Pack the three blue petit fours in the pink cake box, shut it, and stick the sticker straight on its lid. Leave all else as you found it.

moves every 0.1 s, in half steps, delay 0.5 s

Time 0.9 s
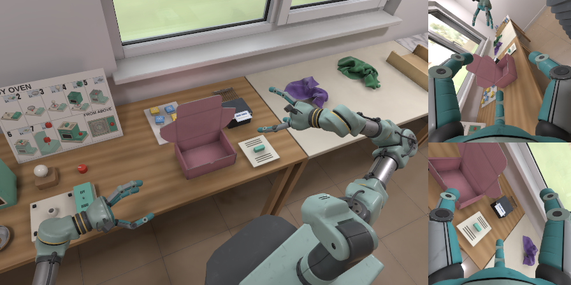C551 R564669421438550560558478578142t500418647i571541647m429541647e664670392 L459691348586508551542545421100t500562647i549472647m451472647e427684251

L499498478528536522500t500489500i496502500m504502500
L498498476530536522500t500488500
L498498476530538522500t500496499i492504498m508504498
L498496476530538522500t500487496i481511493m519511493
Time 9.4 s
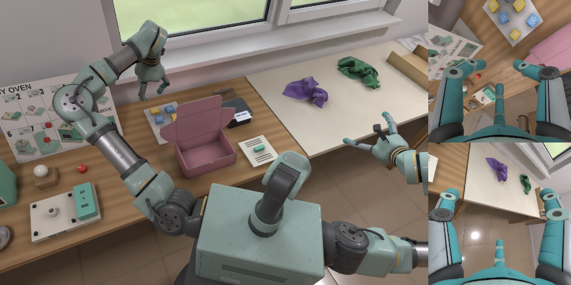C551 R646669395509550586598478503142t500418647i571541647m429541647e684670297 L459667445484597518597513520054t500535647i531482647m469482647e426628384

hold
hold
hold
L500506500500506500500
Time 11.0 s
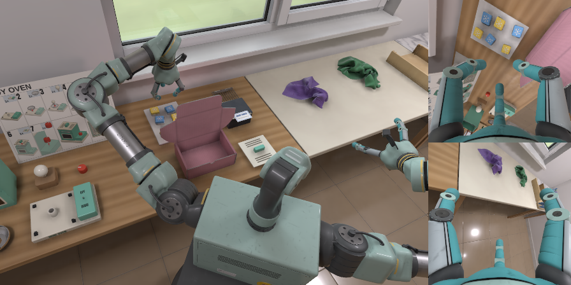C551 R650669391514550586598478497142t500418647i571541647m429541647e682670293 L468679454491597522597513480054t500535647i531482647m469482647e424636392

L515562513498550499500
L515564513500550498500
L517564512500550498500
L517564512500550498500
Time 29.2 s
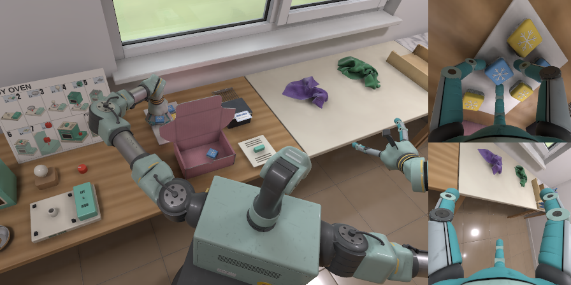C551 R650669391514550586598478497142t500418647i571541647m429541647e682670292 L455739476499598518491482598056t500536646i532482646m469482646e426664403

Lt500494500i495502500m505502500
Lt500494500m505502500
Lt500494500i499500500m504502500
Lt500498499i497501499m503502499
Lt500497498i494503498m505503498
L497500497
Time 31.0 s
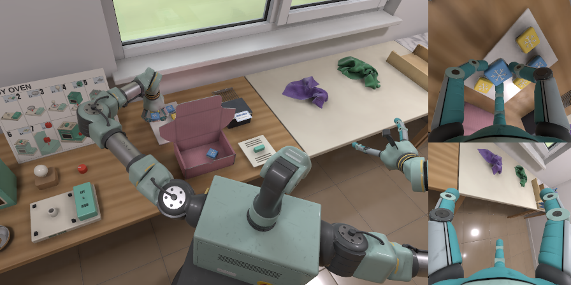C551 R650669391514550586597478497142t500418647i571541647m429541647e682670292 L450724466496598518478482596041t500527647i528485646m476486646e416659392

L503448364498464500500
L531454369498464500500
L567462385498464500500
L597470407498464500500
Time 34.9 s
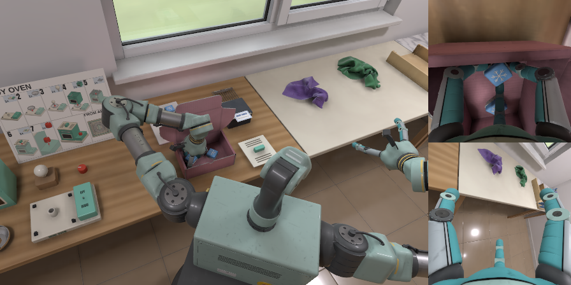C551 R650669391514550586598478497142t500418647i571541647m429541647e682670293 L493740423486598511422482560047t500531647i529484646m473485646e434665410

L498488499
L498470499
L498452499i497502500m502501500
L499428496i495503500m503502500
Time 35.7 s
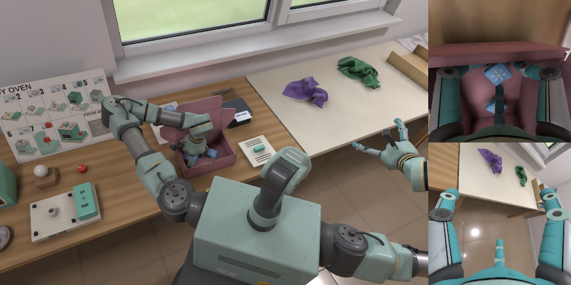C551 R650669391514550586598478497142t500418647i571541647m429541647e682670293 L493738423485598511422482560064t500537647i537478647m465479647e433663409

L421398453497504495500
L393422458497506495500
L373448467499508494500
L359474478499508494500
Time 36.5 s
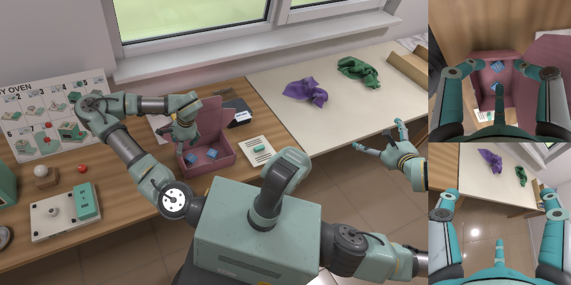C551 R650669391514550586598478497142t500418647i571541647m429541647e682670292 L480709415490599510423486562058t500537647i532481647m468481647e415655390

L392534573500514500500
L425536600500514502500
L459534623499514504500
L493532635499514506500e539444587
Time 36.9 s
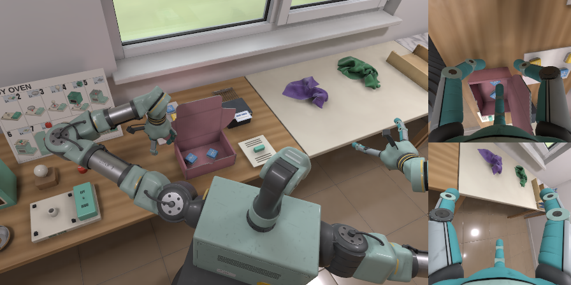C551 R650669391514550586597478497142t500418647i571541647m429541647e682670293 L457708414494599511426489566058t500537647i532481647m468481647e403668370

L517528642499514506500e555434608
L536526644501512506500e566434614
L546524641503512505500
L554526641503512505500
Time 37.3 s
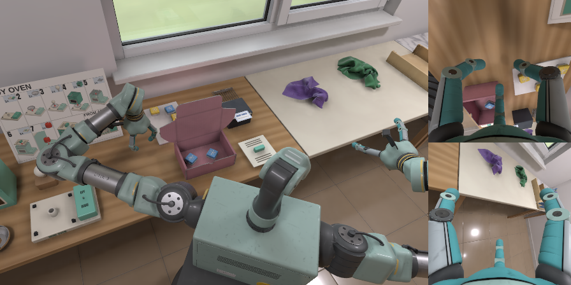C551 R650669391514550586597478497142t500418647i571541647m429541647e682670293 L442713426497599510431490572058t500537647i532481647m468481647e402671368

L560526640505512505500
L566528639505512505500
L569528636507512504500
L572528631507512504500
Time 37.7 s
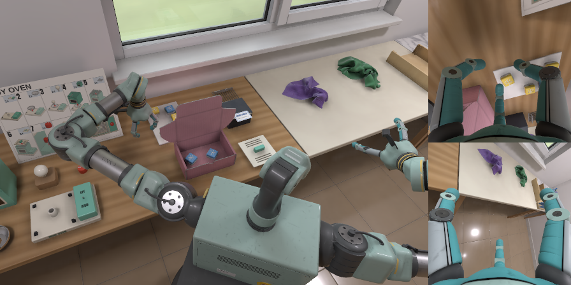C551 R650669392514550586597478497142t500418647i571541647m429541647e682670293 L443718448495599509437490577058t500537647i532481647m468481647e411661385

L573528626507512504500
L564524606507510504500
L550518583505508503500
L533512552504506501500
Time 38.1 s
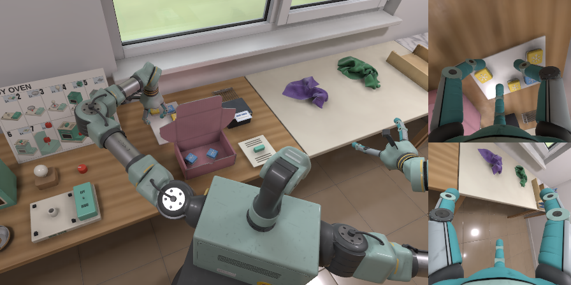C551 R650669391514550586597478497142t500418647i571541647m429541647e682670293 L452722470492599511442487580058t500537647i532481647m468481647e426658403

L519506528
hold
hold
hold
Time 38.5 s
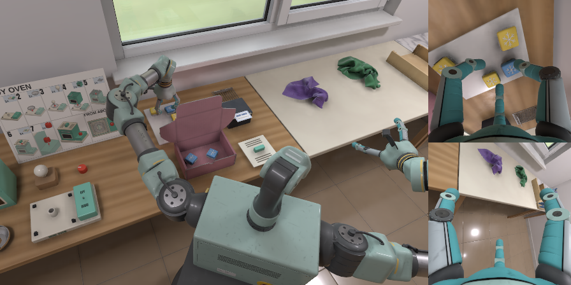C551 R650669391514550586597478497142t500418647i571541647m429541647e682670292 L462727489491599514447484583058t500537647i532481647m468481647e444660416

hold
L500508498
L500520498500498500500
L498538499
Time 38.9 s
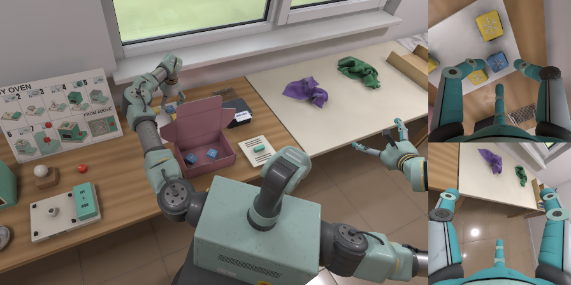C551 R650669391514550586597478497142t500418647i571541647m429541647e682670292 L465728494491598515449482584058t500537647i532481647m468481647e448662418

L498550500500496500500
L498552500
L498544500
L500528498
hold
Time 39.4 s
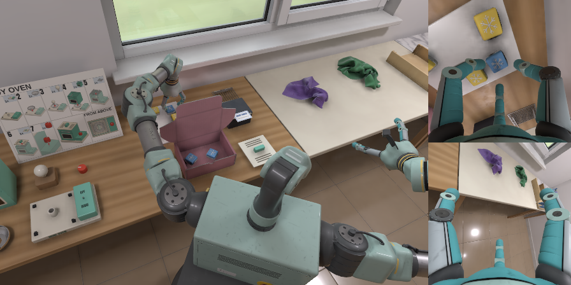C551 R650669391514550586598478497142t500418647i571541647m429541647e682670292 L465730494491598515449482584058t500537647i532481647m468481647e449663419

L499504496
hold
Lm501500500
hold
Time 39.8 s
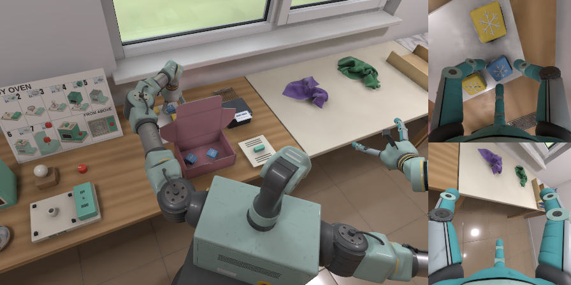C551 R650669391514550586598478497142t500418647i571541647m429541647e682670292 L465738495490598515447482583058t500537647i532481647m468481647e449667419

Lt500495500i496502500m504502500
Li495502500m505502500
Lt500495500i495502500m505502500
Lt500495500i495502500m505502500
Lt500497500i498501500m502501500
Lt500497499i495503499m505502499
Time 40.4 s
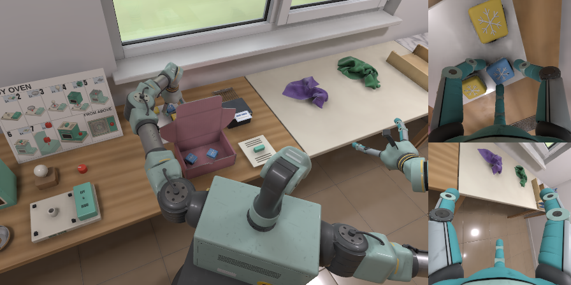C551 R650669391514550586598478497142t500418647i571541647m429541647e682670292 L465739495491598515447482583057t500537647i532482647m468482647e449668419

L500498498t500496499i494504498m506503498
L500486498t500495498i492504497m508504497
L499468496i493504498m507504498
L495442487502508500500i493503498
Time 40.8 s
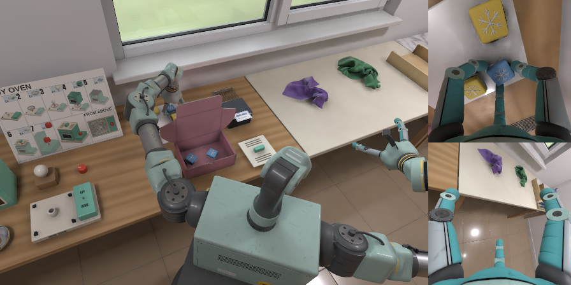C551 R650669391514550586598478497142t500418647i571541647m429541647e682670292 L465739494491598515447482583047t500530647i528484647m472484647e449668419

L490422474502520500500
L483410453500532500500
L478406433500542500500
L471410414500550500500
L467414403500552500500
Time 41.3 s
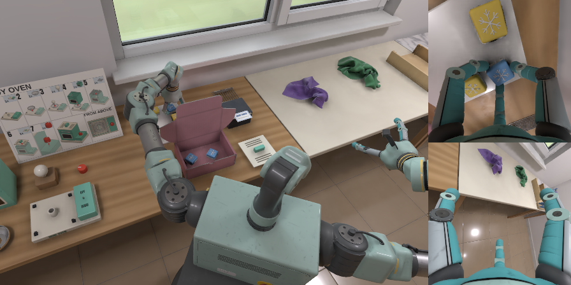C551 R650669392514550586598478497142t500418647i571541647m429541647e682670292 L465736494491598515448482583044t500529646i526485646m474485646e448666419

L462418392498554500500
L461422386498554500500e411474410
L461428380498554500500e414486407
L460436376498554500500e418500404
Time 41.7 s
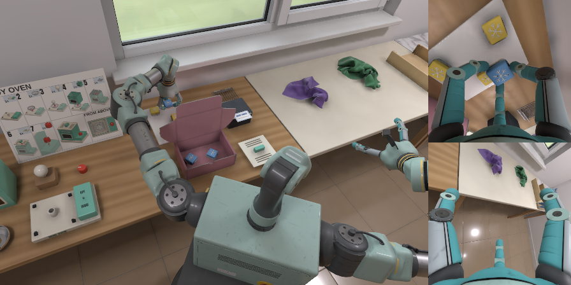C551 R650669391514550586598478497142t500418647i571541647m429541647e682670292 L462722486494598517466481592043t500529646i526485646m474486646e437658411

L462444373498554499500e424514405
L464450373498552499500
L469460372498552499500
L474470373500554500500i495503498m505501498
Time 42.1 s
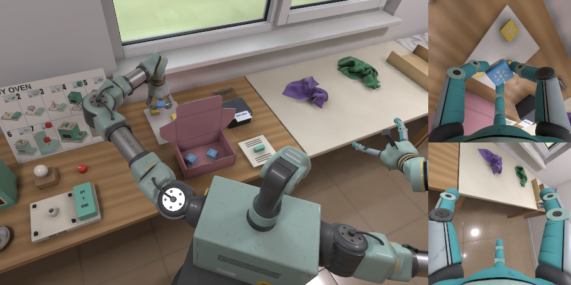C551 R650669391514550586597478497142t500418647i571541647m429541647e682670292 L456710469499598519494481598042t500529646i526485646m475486646e422653397

L481480375500554500500
L488488380500554500500
L499498385498554500500
L509506391498554500500
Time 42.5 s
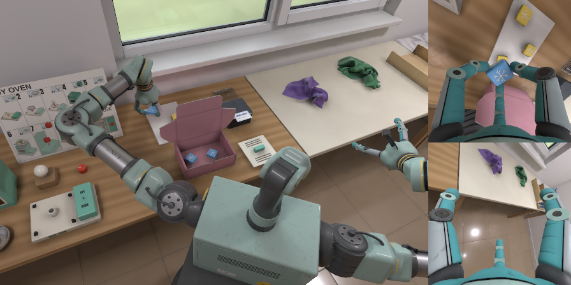C551 R650669391514550586597478497142t500418647i571541647m429541647e682670293 L451702449504598518522482596042t500529646i525485646m475486646e409657381

L523514398498554500500
L535518407498552500500
L551520420498552500500
L561520430498552500500
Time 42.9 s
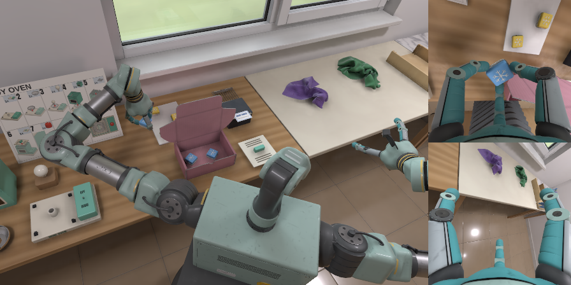C551 R650669391514550586597478497142t500418647i571541647m429541647e682670293 L448699430509598517549481585042t500529646i525485646m475485646e403668370

L573518444500554498500
L580516454500554498500
L589514467500554498500
L596514479498554499500
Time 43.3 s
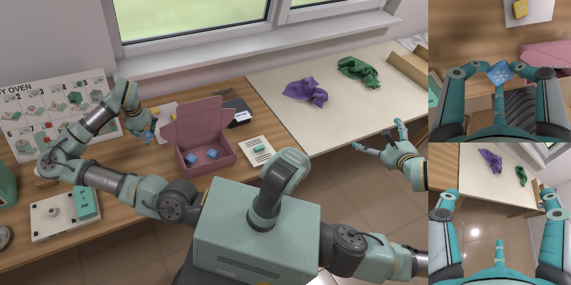C551 R650669391514550586597478497142t500418647i571541647m429541647e682670293 L453702415513598513571482568042t500529646i525486646m475485646e401675364

L607518493498552499500
L617526509498550499500m504503499
L623540524500548498500e571408608
L625554540500546498500e586420619
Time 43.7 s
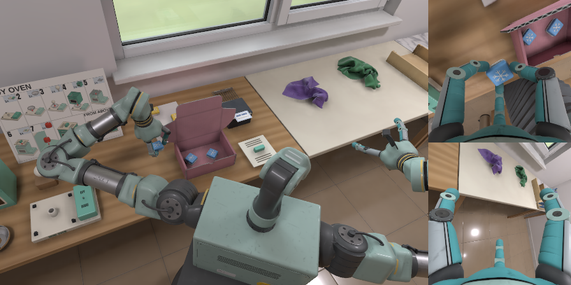C551 R650669391514550586597478497142t500418647i571541647m429541647e682670293 L465705408516598508588482545041t500529646i525486646m475485646e401672366

L619570550501542498500e594442619
L609586552501538498500e600470616
L593602546501534498500e595498605
L576610533501528498500e583520589
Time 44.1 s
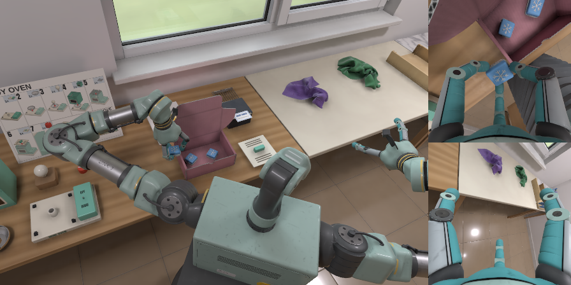C551 R650669391514550586597478497142t500418647i571541647m429541647e682670293 L483709408517599502597483519041t500529646i525486646m475486646e408658380

L550608521501520498500
L529596511503512497500
L512572505
L502548501
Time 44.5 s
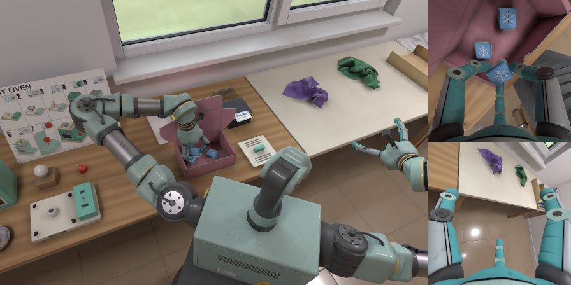C551 R650669391514550586598478497142t500418647i571541647m429541647e682670293 L500722416517598498598483497041t500529646i525486646m475486646e423651398

L500526500
hold
hold
hold
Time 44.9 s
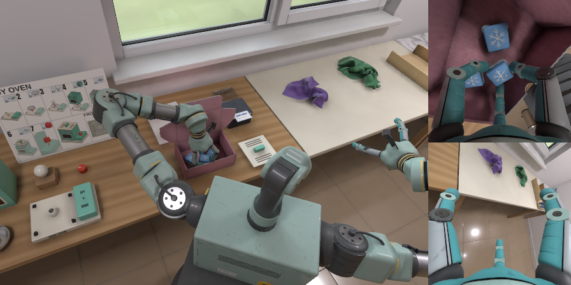C551 R650669391514550586598478497142t500418647i571541647m429541647e682670293 L507737419518598497598482488041t500529646i525486646m475486646e431656407

hold
hold
L498498499
hold
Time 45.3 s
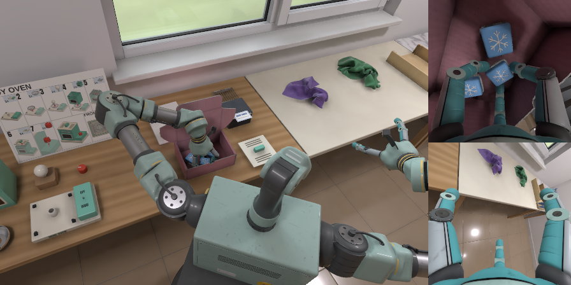C551 R650669391514550586598478497142t500418647i571541647m429541647e682670293 L507741419518598498597481488041t500529646i525486646m475486646e432658407

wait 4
Lm505501499
hold
Rt500504500i497498500m503498500 Li497502499m504501499
Rt500512500i490494500m510494500 Lt500499500i499501500m501500500
Ri490494500m510494500 Lt500501500i501500500m499500500
Rt500510499i491495499m509495499 Lt500502500i502499500m498499500
Rt500506500i491495500m509495500 Lt500504500i503498500m497498500
Rt500505500i490495500m510495500 Lt500505500i503497500m496498500
Rt500505500i490494500m510494500 Lt500506500i506496500m493496500
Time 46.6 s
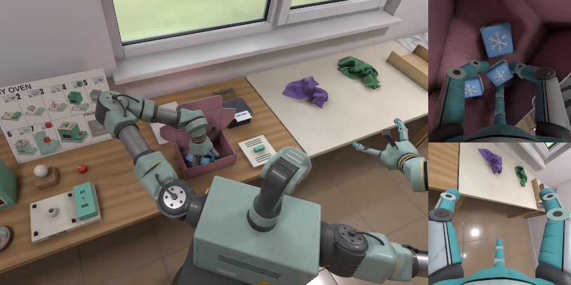C551 R650669391514550586598478497137t500423647i566538647m434538647e682670293 L507741419518598498598481488041t500529646i525486646m475486646e432658407

Rt500506500i490494500m510494500 Li507495501m493495501
Rt500508500i496498500m504498500 Lt500503500i507495501m493495501
Rt500508500i496498500m504498500 Li506496501m494496501
Rt500508500i498499500m502499500 Lm495496501
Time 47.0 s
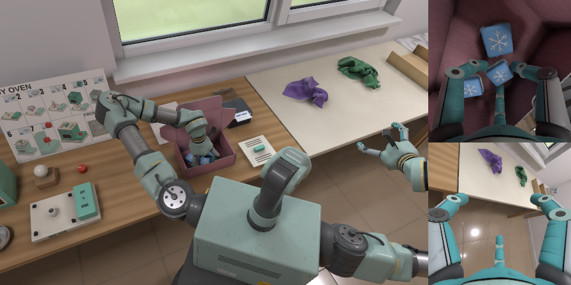C551 R650669391514550586598478497111t500434647i554531647m446531647e682670293 L507741419518598498598481488048t500533646i528485646m473485646e432658407

Rt500504500i489493499m511493499 Li504497501
Rt500499500i499499500m501499500
Rt500499500i498499500m502499500 Li503498501m497498501
R499498496500500502500t500502500i505503500m495503500 L500500498
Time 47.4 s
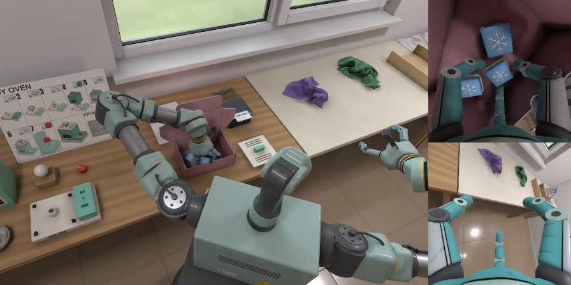C551 R650669391514550586598478497093t500443647i546527647m454527647e682670293 L507740419518598498598482488059t500537646i533481646m467481646e432658407

R502500491498498509500i503502500m497502500 L500494498i503499501
R505504485496496519500 L500484498m497499501
R506506480496496528500 L498466499i502500501m498500501
R505506478497496532500 L500448498i498501500m501502500
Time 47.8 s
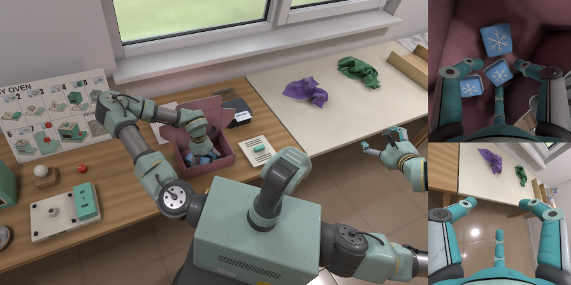C551 R650669391514550586598478497084t500446647i542524647m458524647e682670293 L507740419518598498598482488061t500537646i534480646m466480646e432658407

R502506483498496533500 L502426500i497502500m503502500
R499508488498496533500 L506406501501500496500i497502499
R495510495496498534500 L513386503502500491500
R492512500495498532500 L520368506502502489500e492446477
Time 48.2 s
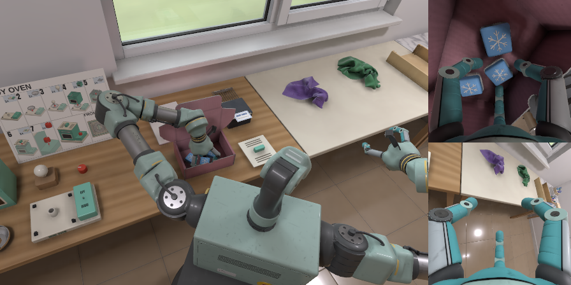C551 R650670390509552585599486499086t500448647i544526647m456526647e681668286 L507739419518598498598482488065t500537646i536479647m464479647e431657407

R489512505495498532500 L526358506503502487500e499444480
R485510508493500532500 L531354509503502487500e506440482
R482508512491500533500 L536354514503500485500e511444487
R477504516489502531500 L540356519502500483500e516446490
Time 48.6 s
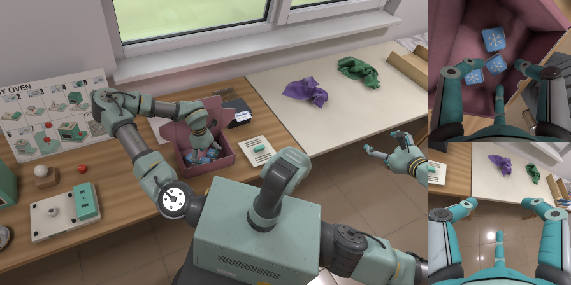C551 R650672388497554584600504501087t500448647i544526647m456526647e679664278 L508726419520598499597480488060t500537646i533481647m466481647e430652404

R474500519487502530500 L542360531504500481500
R473498517486504528500 L545364541503502479500
R473494515484504526500 L546374555502502475500
R472492513481506525500 L549384568502502473500
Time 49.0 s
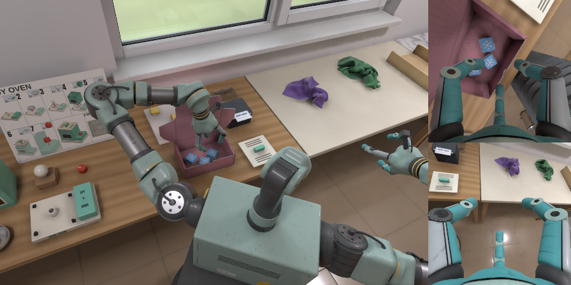C551 R648674389487556582598521501087t500448647i544526647m456526647e679664279 L513703421527596500595473487060t500537646i533481646m467481647e430643401

R474488510479506524500 L549402587501502469500
R477486506476508520500 L551424603500504465500
R482484500474508519500 L547452620499506463500
R485482495473510517500 L541480630497508462500e553534551
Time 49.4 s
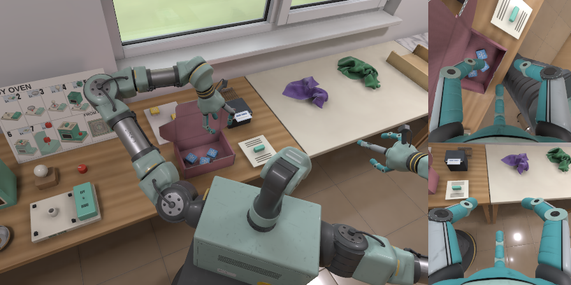C551 R644674392480559578593536497087t500448647i544526647m456526647e681668287 L520682427537593501592463486060t500537646i533481646m467481647e433636401

R487482491471510515500 L534510634495510462500
R490482486470510513500 L525536632496510464500
R493484479470510511500 L520566621496512464500
R498484474472512511500 L516584603494512466500
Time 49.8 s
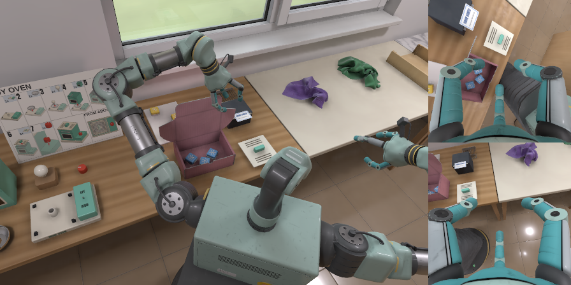C551 R641673393475566571588547488087t500448647i544526647m456526647e683672299 L529669442553585500584448484060t500537646i533481646m467481647e440636406

R499486471471512509500 L512584575495510472500
R503486470475510508500 L508568550497506480500
R503488477481508507500 L506544525499504488500
R502492483 L503524512
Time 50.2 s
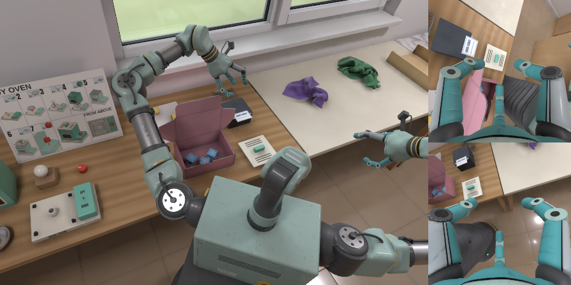C551 R639671391473574562583550476087t500448647i544526647m456526647e683671308 L535672463568573494571432481060t500537646i533481646m467481647e449644415

R500496490494502501500 L500510502499500496500
hold
R500498498498500500500 L498500499
hold
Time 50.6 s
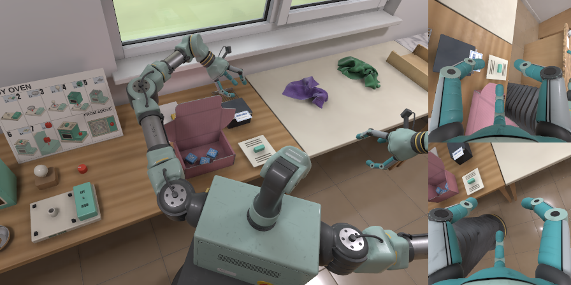C551 R640669387473581552579550464087t500448647i544526647m456526647e683669312 L537684473576564488561423480060t500537646i533481646m467481647e455655420

hold
hold
hold
hold
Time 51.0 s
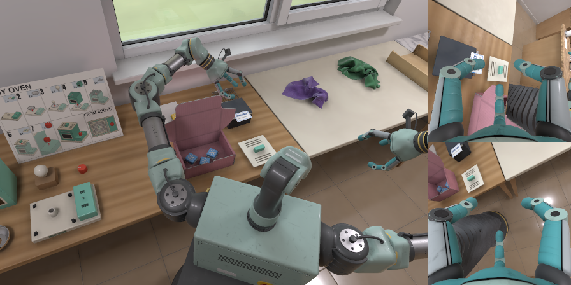C551 R640669386473582550578550462087t500448647i544526647m456526647e683668312 L537685474577562488560422480060t500537646i533481646m467481647e455657421

R497496497
R495494497
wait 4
B500499506
B500497518
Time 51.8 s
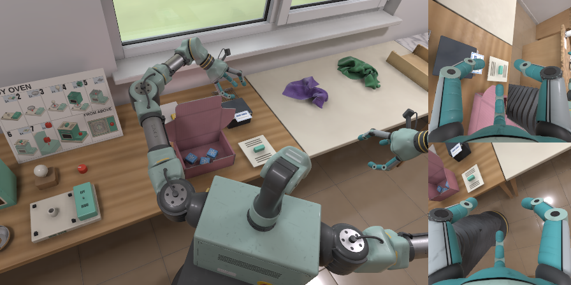C551 R640669386472582550578550462087t500448647i544526647m456526647e683668312 L537685474577562488560422480060t500537646i533481646m467481647e455657421

B499495531
B499493542
R499498496 B499492552
R499498496 B499491561
